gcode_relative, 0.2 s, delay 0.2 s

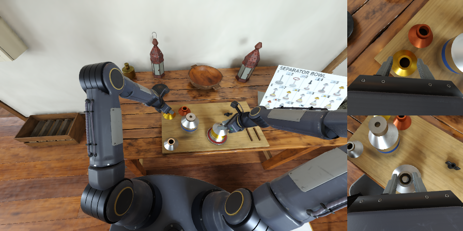R 463 -208 138, 32 40 -86, 78 -62 -1, 38. L 592 109 69, 39 -35 -85, -67 -74 0, 61. Base. Camera 47 8 754, 59 7 -81, 12 -99 0

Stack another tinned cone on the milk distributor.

T1 G91 G1 X-0.6 Y0.7 Z-6.5 A0.0 B0.0 C0.0 S27.4
T2 G91 G1 X0.6 Y-0.5 Z-4.0 A-0.4 B0.1 C0.5 S60.6
